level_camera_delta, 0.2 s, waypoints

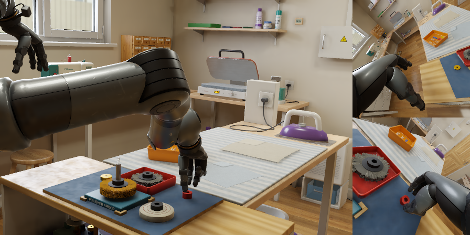R 53 398 1060, 0 100 -1, 38 1 93, 36, tips 17 20 124, 26 73 125, 6 73 124, -13 40 67. L -419 98 1145, 0 100 0, -30 0 -95, 96, tips 17 13 122, 29 -106 123, 6 -107 125, -18 -107 121. Camera 1291, 1 19 98, 100 -4 0

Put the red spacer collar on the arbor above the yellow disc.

R496520502500500500499t500500500i500500500m500500501r500500499 L500500500
